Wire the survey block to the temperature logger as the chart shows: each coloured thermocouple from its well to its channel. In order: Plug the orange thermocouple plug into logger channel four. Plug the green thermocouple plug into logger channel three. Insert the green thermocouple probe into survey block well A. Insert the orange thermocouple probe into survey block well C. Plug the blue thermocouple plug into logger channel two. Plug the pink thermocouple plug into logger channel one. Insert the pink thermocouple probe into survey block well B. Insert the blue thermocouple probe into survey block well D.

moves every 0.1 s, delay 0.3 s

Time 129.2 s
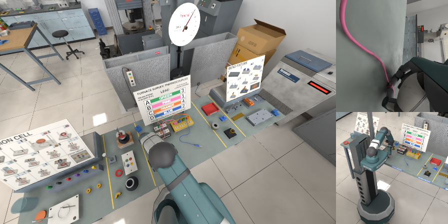C555 R484712282484579441597500474002t518534606i518557609m506544570e496599272 E565555

R500488500m500500497
R500476500
R500466500
R501460501m500501498
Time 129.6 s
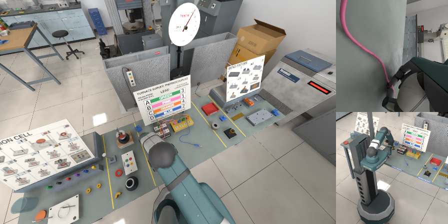C555 R484711282484579441597500474001t518534606i519557609m506544567e496597272 E565555

R501456503500501500500
R501461505
R501471504499501499500
R501482502
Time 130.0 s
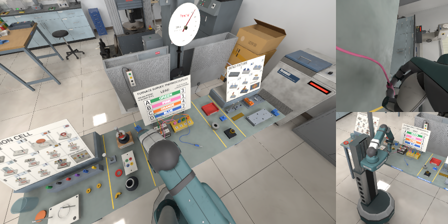C555 R484696282484579441597500474002t518534606i519557609m506544564e499583269 E565555

hold
hold
hold
R501497506503500505500t501508496i502489494
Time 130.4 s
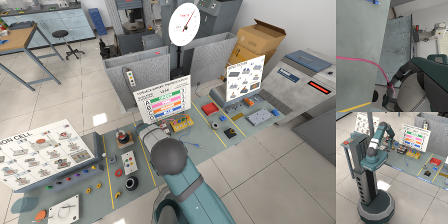C555 R484685284483579441596500472002t518534606i519557609m506545563e501578267 E565555

R503494514508499511500t501509495i502488493
R506492521513499516500t501511495i501487493
R507490527517498519500
R507488533521496521500
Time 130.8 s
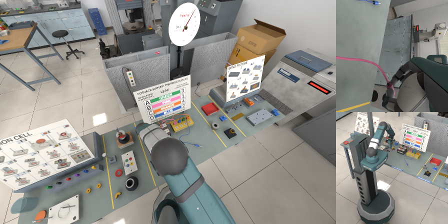C555 R485684286480580444596505473002t518534606i521556609m506545563e504574267 E565555

R508486536525494522500
R508487536528493521500
R507488536529492518500
R506491536530491516500
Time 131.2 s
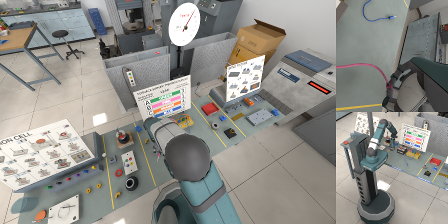C555 R487680299458583464591539484001t518534607i521556609m506545563e515560262 E565555

R506494536531490513500
R506496535531491511500
R507498535531491508500
R507501534530492506500
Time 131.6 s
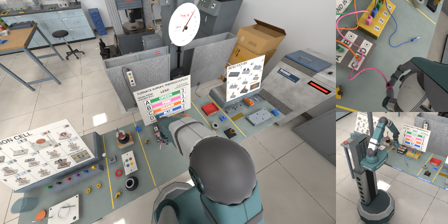C555 R490675317439579493577561518001t517534607i521556609m506545563e524551256 E565555

R507504533530493504500
R507505533530493503500t502511494i500488492
R507506532530494501500
R507506533531494500500
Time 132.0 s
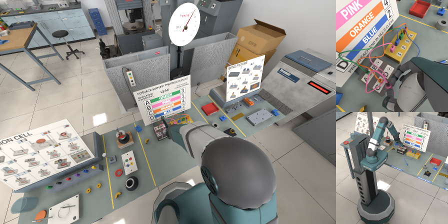C555 R492674332430569518566553554001t517534607i521555609m506545563e527552259 E565555

R505508532531495499500
R502514529527496499500
R499520524520498499500
R497521516512499499500
